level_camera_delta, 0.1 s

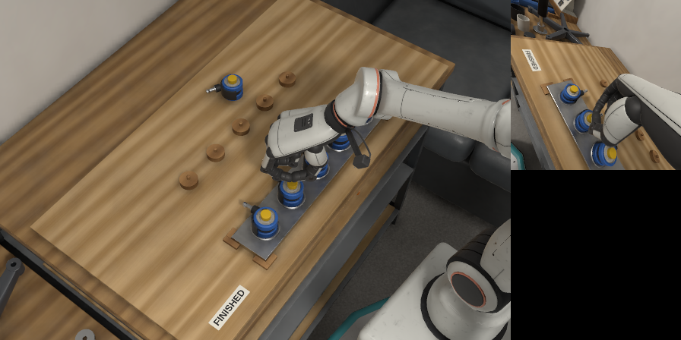R 69 1097 753, -1 100 0, -99 -1 10, 0, tips 24 58 153, 27 73 155, 9 62 96, -14 57 86, -30 58 77. Base. Camera 1190, 0 82 58, 100 1 0

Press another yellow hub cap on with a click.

R502510502501499499500t503512492i504489493m500500496r500501496l500501497 B500500500
